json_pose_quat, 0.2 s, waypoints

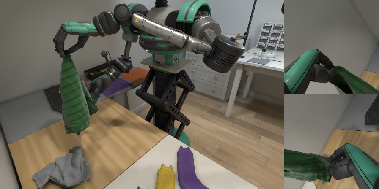R 513 7 971, 75 59 -30, 48 -80 -36, 8, tips 15 37 124, 21 58 125, 4 61 125, -12 58 122, -28 60 109. L 578 60 1193, 45 -35 -82, -65 51 -57, 0, tips 15 -48 121, 18 -59 125, 4 -57 125, -12 -52 122, -28 -53 109. Base. Camera 772 616 1330, -59 -63 -50, -71 70 -5
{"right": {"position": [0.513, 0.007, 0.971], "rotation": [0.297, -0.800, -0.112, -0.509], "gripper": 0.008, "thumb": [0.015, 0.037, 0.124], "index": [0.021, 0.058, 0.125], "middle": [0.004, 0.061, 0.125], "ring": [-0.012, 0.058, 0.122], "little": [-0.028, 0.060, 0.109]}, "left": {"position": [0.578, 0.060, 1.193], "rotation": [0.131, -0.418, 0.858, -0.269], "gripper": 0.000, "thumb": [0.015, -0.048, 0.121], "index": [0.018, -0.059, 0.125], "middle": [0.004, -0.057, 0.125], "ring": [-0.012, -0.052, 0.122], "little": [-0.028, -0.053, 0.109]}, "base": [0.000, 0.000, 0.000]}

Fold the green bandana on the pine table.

{"right": {"gripper": 0.004, "thumb": [0.015, 0.040, 0.123], "index": [0.021, 0.056, 0.124], "middle": [0.004, 0.059, 0.124], "ring": [-0.012, 0.055, 0.122], "little": [-0.028, 0.057, 0.109]}, "left": {"thumb": [0.021, -0.076, 0.103], "index": [0.020, -0.036, 0.115], "middle": [0.005, -0.045, 0.119]}}
